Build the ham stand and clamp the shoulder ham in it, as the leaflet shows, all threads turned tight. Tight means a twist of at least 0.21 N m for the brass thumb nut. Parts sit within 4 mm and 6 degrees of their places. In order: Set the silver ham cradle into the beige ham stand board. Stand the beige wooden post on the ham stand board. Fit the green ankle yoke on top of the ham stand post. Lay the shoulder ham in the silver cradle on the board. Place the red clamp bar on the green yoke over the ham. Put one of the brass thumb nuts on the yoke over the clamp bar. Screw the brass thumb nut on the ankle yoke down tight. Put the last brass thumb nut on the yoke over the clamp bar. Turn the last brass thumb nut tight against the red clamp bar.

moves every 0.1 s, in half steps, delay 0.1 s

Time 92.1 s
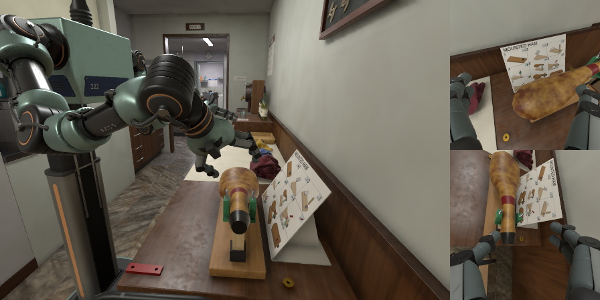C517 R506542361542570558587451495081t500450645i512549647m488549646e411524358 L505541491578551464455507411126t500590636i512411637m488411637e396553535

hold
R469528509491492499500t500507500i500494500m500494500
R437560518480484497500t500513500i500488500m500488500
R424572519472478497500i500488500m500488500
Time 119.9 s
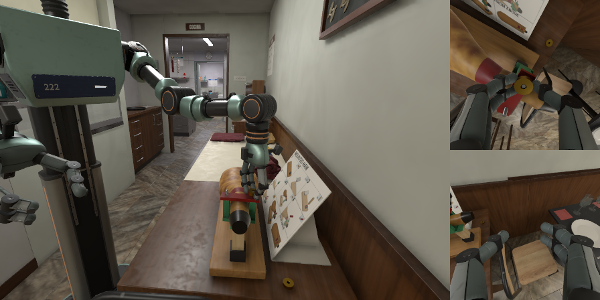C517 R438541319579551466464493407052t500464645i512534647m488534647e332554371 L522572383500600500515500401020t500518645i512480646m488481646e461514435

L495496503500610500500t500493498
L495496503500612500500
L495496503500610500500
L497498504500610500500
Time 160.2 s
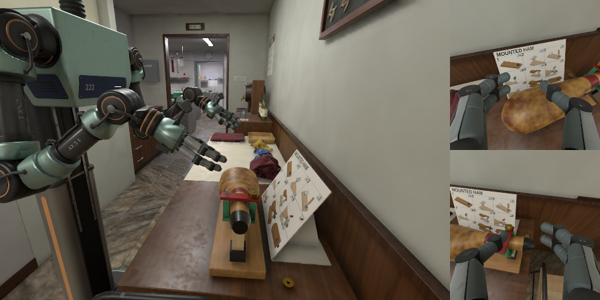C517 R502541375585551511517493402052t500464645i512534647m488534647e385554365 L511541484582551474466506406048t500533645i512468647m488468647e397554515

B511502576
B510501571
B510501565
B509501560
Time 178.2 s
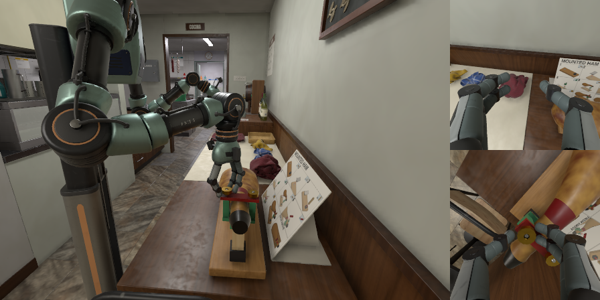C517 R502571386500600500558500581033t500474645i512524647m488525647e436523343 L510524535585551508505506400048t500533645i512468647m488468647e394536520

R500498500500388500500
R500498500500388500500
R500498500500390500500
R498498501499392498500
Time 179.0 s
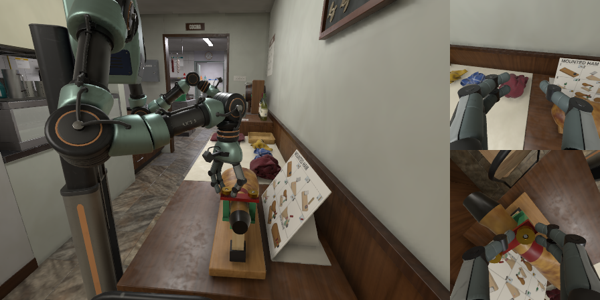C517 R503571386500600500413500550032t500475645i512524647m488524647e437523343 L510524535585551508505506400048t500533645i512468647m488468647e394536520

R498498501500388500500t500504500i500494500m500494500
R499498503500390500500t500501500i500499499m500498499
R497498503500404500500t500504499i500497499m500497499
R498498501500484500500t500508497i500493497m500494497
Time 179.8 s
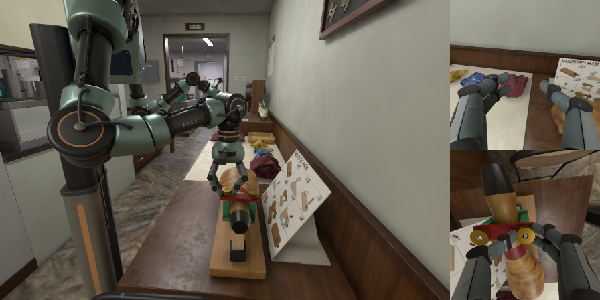C517 R503571386499600500406499535020t500481645i512518646m488517646e437523344 L510524535585551508505506400048t500533645i512468647m488468647e394536520

R497496497499612498500
R497496497500610500500t500507498i500494499m500495499
R495498498501608502500t500508497i500493498m500494498
R495498498500612500500t500507498i500494498m500495498
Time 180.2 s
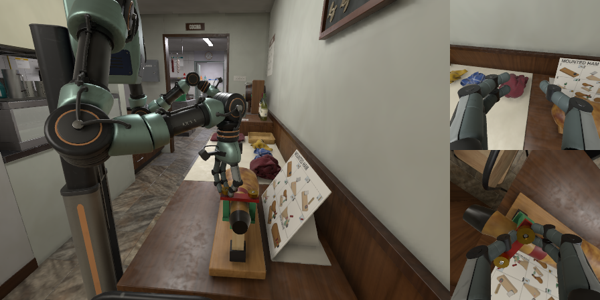C517 R503571386500600500464500593020t500480645i512518646m488517646e437523343 L510524535585551508505506400048t500533645i512468647m488468647e394536520

R496498500500610500500
R496496500500610500500t500508497i500493498m500494498
R496496500500612500500t500510497i500492498m500493498
R494498501500610500500t500511496i500491497m500492497
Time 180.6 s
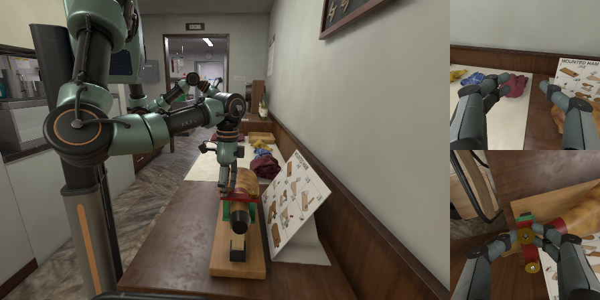C517 R503571386500600500544500590020t500481645i512518646m488517646e436523343 L510524535585551508505506400048t500533645i512468647m488468647e394536520

R494498501500612500500i500490497
R496496502500612500500t500509497i500491497m500492498
R496496502500612500500t500510496i500490496m500491497
R496496502500610500500
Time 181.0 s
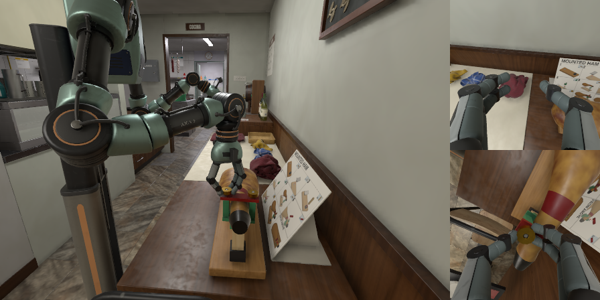C517 R503571386500600500596500528020t500481645i512518646m488517646e436523343 L510524535585551508505507400048t500533645i512468647m488468647e394536520

R497496503500612500500t500506498i500493498m500495498
R497496503500612500500t500507498m500494498
R497496503500610500500
R497496503500610500500t500507498
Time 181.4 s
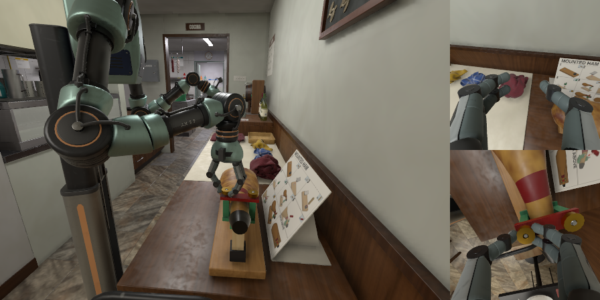C517 R503571386500600500585500447020t500481645i512518646m488517646e436524344 L510524535585551508505507400048t500533645i512468647m488468647e394536520

R497498503500610500500m500495499
R499498503500610500500t500506498i500493498
R498496501500610500500t500507497m500494498
R498496501500610500500
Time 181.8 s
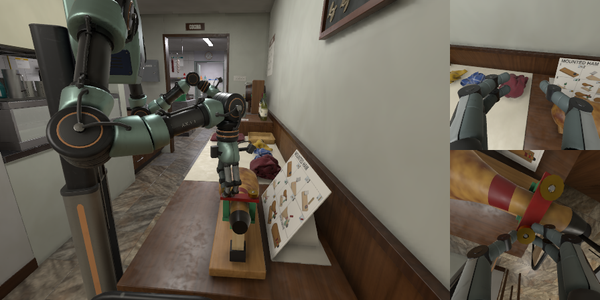C517 R503571386499600500518500402020t500481645i512519646m488518646e436524344 L510524535585551508505507400048t500533645i512468647m488468647e394536520

R498498501500612500500t500505498i500494498m500495498
R498496501500612500500t500502500i500498500m500499500
R498496501500604500500t500499500i500501500m500501500
R498496501500564500500t500498500i500503500m500503500
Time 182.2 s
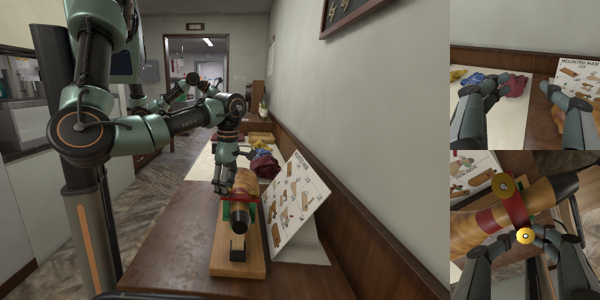C517 R503571386499600500440500420022t500480645i512519647m488518646e437524344 L510524535585551508505507400048t500533645i512468647m488468647e394536520

R498498501500522500500t500497500i500504500m500504500
Rt500496500i500504500m500504500
Rt500497500
R497498499499492498500m500503500
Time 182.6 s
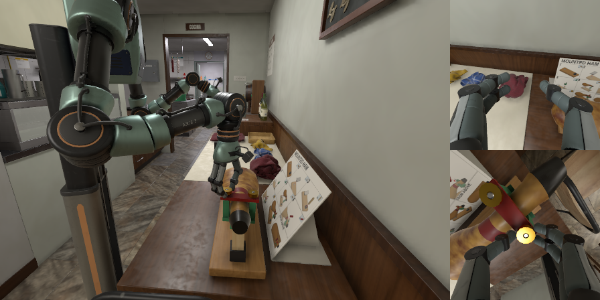C517 R503571386499600500433500426030t500476645i512523647m488522646e437524344 L510524535585551508505506400048t500533645i512468647m488468647e394536520

R497498499499454498500t500499500
R496498500500412500500
R496498502500394500500
R496498502500390500500
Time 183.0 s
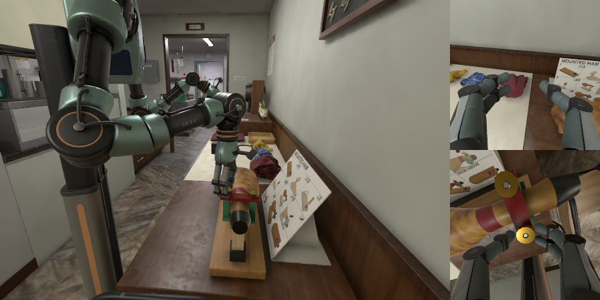C517 R503571386500600500481500402032t500475645i512524647m488524646e436524344 L510524535585551508505506400048t500533645i512468647m488468647e394536520

R496498500500390500500
R496498500500388500500
R497498499500390500500
R497498499502390499500
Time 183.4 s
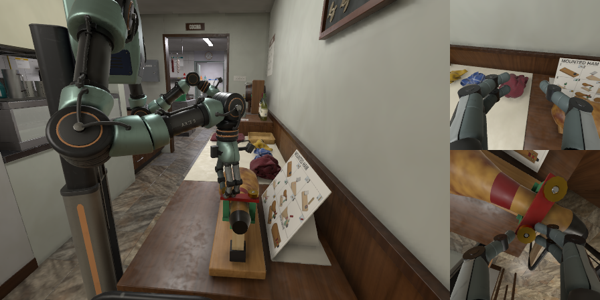C517 R503571386499600500560500420032t500475645i512524647m488524646e436524344 L510524535585551508505506400048t500533645i512468647m488468647e394536520

R497498499502388499500
R497498499500390500500
R497498497499390498500
R497498499499388498500
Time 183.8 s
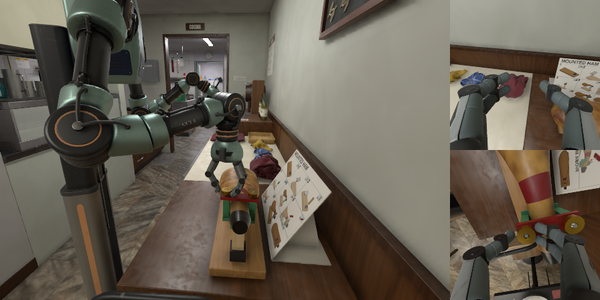C517 R502571386500600500600500490032t500475645i512524647m488524646e436523343 L510524535585551508505506400048t500533645i512468647m488468647e394536520

R497498499500388500500
R499498498500390500500
R499498498500390500500
R499498498500390500500
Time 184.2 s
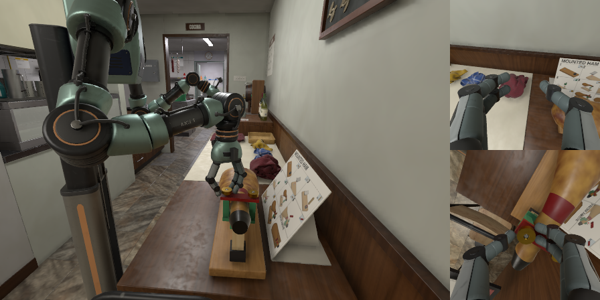C517 R502571386500600500573500569032t500475645i512524647m488524646e436523343 L510524535585551508505506400048t500533645i512468647m488468647e394536520

R499498498500392500500
R499498498500390500500
R500498500500388500500
R500498500499390498500
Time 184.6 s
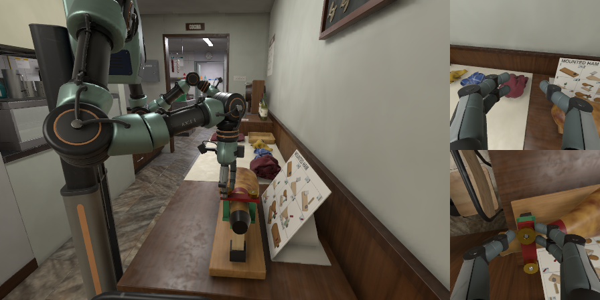C517 R503571386499600500499500600032t500475645i512524647m488524646e437523343 L510524535585551508505506400048t500533645i512468647m488468647e394536520

R498498501499390498500
R498498501500388500500
R499498503500390500500
R499498503500390500500t500504500i500495500m500496500
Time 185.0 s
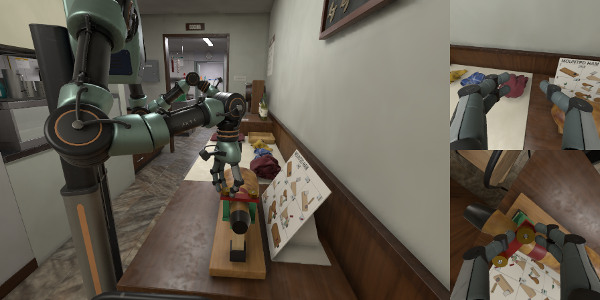C517 R503571386500600500426500567032t500475645i512524647m488524646e437523343 L510524535585551508505506400048t500533645i512468647m488468647e394536520

R498498501500388500500t500505500i500494500m500495500
R498500501500388500500
R498500501500390500500t500501500i500498500m500499500
R496498502500404500500t500505498i500496498m500497499
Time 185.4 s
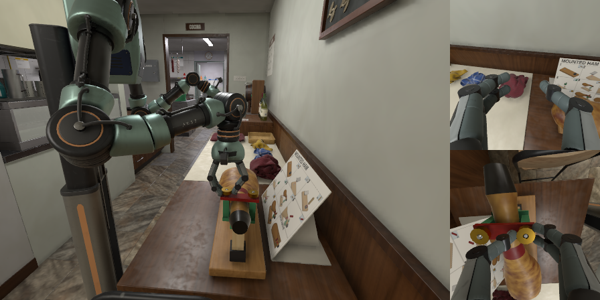C517 R503571386499600500401499489024t500479645i512520647m488520646e437524344 L510524535585551508505506400048t500533645i512468647m488468647e394536520

R496498502500482500500t500509497i500493497m500494498
R498498501500566500500t500510496i500493497
R497498499500604500500t500509497m500494498
R497498499500612500500t500510497i500493498m500492498
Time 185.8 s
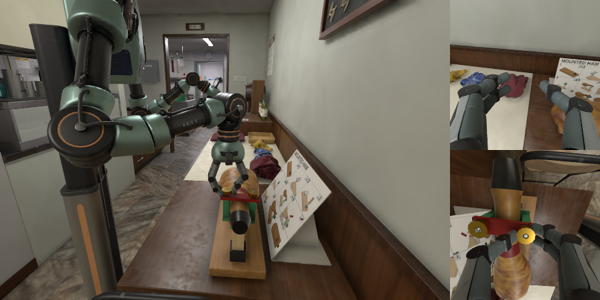C517 R503571386499600500401499515020t500481645i512518646m488519646e437524344 L511524535585551508505506400048t500533645i512468647m488468647e394536520

R497496499500612500500
R496496500499610498500i500492498
R496498500499612498500
R496498500500610500500t500510496
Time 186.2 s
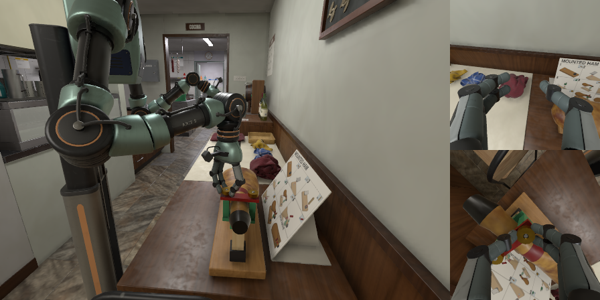C517 R503571386500600500445500584020t500481645i512517646m488518646e437523343 L510524535585551508505507400048t500533645i512468647m488468647e394536520

R496496500500610500500t500511496
R496496500500610500500
R496498500500612500500
R496498500500612500500
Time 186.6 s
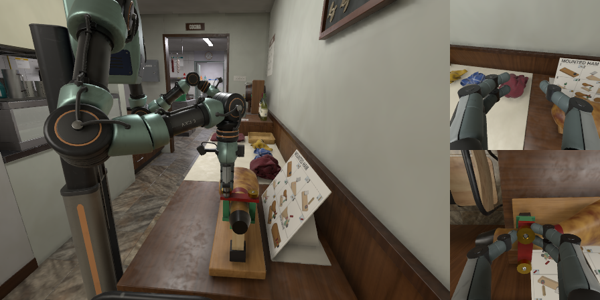C517 R503571386500600500524500597020t500481645i512517646m488518646e436523343 L511524535585551508505507400048t500533645i512468647m488468647e394536520

R496496500500612500500
R496496500500610500500t500509497i500493498
R496498502500610500500
R496498502500610500500t500508497i500493498m500493498
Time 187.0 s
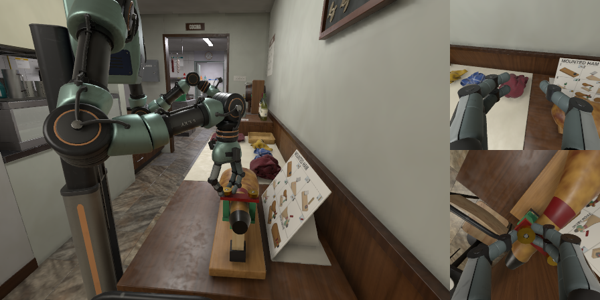C517 R503571386500600500588500547020t500481645i512518646m488519646e436523343 L510524535585551508505506400048t500533645i512468647m488468647e394536520

R496496502500612500500i500494498
R496496502500610500500t500507497m500494498
R496498502500610500500
R496498502500612500500
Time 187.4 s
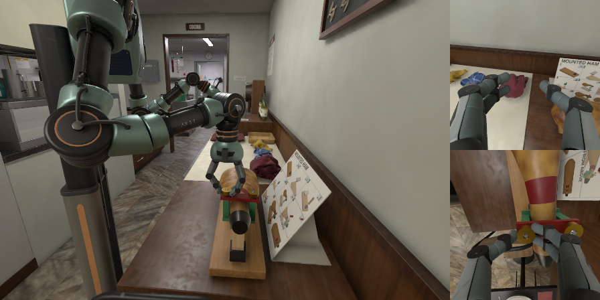C517 R503571386500600500594500466020t500481645i512518646m488519646e436523344 L511524535585551508505506400048t500533645i512468647m488468647e394536520

R496496502500612500500
R498496501500612500500t500509497i500492497m500492497
R499496503500608500500t500510496
R498496501500608500500
